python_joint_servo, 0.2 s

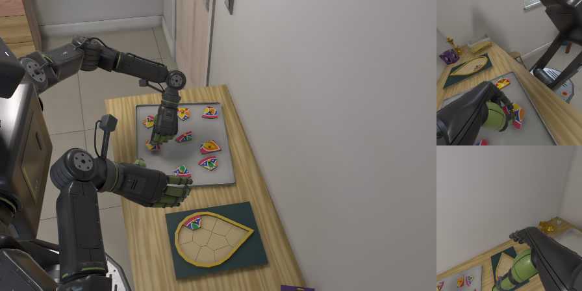R joints 105 48 -69 143 -112 91 -39, 387 -73 449, 33 65 -68, 87 -50 -6, 96, tips 15 -12 123, 21 106 124, 4 106 125, -13 107 122, -28 104 102. L joints 36 60 -52 73 110 -86 -81, 354 363 46, -34 -2 -94, -4 100 0, 0, tips 15 -37 124, 16 -57 125, 7 -44 68, -10 -41 60, -21 -40 55. Torso joints 394. Base. Camera 390 -673 1264, 12 63 -77, 99 -9 8
right.servo_j([1.826, 0.839, -1.197, 2.490, -1.954, 1.589, -0.679])
right.gripper.move(0.096)
right.move_thumb(0.015, -0.012, 0.123)
right.move_index(0.021, 0.106, 0.124)
right.move_middle(0.004, 0.106, 0.125)
right.move_ring(-0.013, 0.107, 0.122)
right.move_little(-0.028, 0.104, 0.102)
left.servo_j([0.634, 1.053, -0.909, 1.277, 1.917, -1.506, -1.415])
left.gripper.move(0.000)
left.move_thumb(0.015, -0.037, 0.124)
left.move_index(0.016, -0.057, 0.125)
left.move_middle(0.007, -0.044, 0.068)
left.move_ring(-0.010, -0.041, 0.060)
left.move_little(-0.021, -0.040, 0.055)
torso.move(0.394)
base.move(0.000, 0.000, 0.000)

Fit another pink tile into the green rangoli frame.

left.servo_j([0.637, 1.062, -0.905, 1.290, 1.922, -1.512, -1.404])
left.move_thumb(0.016, -0.043, 0.122)
left.move_index(0.017, -0.051, 0.123)
left.move_middle(0.007, -0.044, 0.066)
left.move_little(-0.021, -0.041, 0.054)
